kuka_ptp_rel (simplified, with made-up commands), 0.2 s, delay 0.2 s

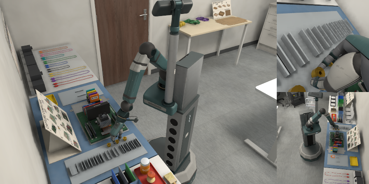R joints -85 36 119 -11 0, 87 528 27, 0 0 -100, 8 100 0, 9, tips 15 30 125, 15 63 126, 7 45 63. Torso joints 602. Base. Camera -608 1209 1064, 50 -65 -57, -80 -61 -1

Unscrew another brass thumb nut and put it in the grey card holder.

GRIP(13.9)
SET_thumb({thumb_x -0.2, thumb_y -5.6, thumb_z 0.3})
SET_index({index_x -0.1, index_y 5.2, index_z 0.2})
